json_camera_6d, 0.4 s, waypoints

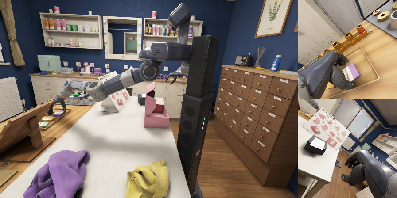R 207 -169 1419, -46 83 32, -88 -47 -7, 28, tips 15 26 124, 21 69 125, 4 68 125, -12 69 121, -28 71 109. L -648 94 990, -7 95 31, 99 3 13, 70, tips 15 -5 125, 22 -90 126, 4 -90 125, -13 -91 122, -27 -92 108. Base. Camera 1251, 5 -95 -32
{"right": {"position": [0.207, -0.169, 1.419], "rotation": [-0.093, 0.311, -0.946, -0.882, -0.467, -0.067], "gripper": 0.028, "thumb": [0.015, 0.026, 0.124], "index": [0.021, 0.069, 0.125], "middle": [0.004, 0.068, 0.125], "ring": [-0.012, 0.069, 0.121], "little": [-0.028, 0.071, 0.109]}, "left": {"position": [-0.648, 0.094, 0.990], "rotation": [-0.117, -0.318, 0.941, 0.991, 0.026, 0.132], "gripper": 0.070, "thumb": [0.015, -0.005, 0.125], "index": [0.022, -0.090, 0.126], "middle": [0.004, -0.090, 0.125], "ring": [-0.013, -0.091, 0.122], "little": [-0.027, -0.092, 0.108]}, "base": [0.000, 0.000, 0.000]}

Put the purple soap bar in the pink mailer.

{"right": {"position": [0.207, -0.169, 1.419], "rotation": [-0.093, 0.311, -0.946, -0.882, -0.467, -0.067], "gripper": 0.028, "thumb": [0.015, 0.026, 0.124], "index": [0.021, 0.070, 0.125], "middle": [0.004, 0.068, 0.125], "ring": [-0.012, 0.068, 0.122], "little": [-0.028, 0.071, 0.109]}, "left": {"position": [-0.648, 0.094, 0.990], "rotation": [-0.117, -0.318, 0.941, 0.991, 0.027, 0.133], "gripper": 0.058, "thumb": [0.015, -0.012, 0.124], "index": [0.021, -0.081, 0.126], "middle": [0.004, -0.080, 0.125], "ring": [-0.013, -0.080, 0.122], "little": [-0.027, -0.082, 0.109]}, "base": [0.000, 0.000, 0.000]}
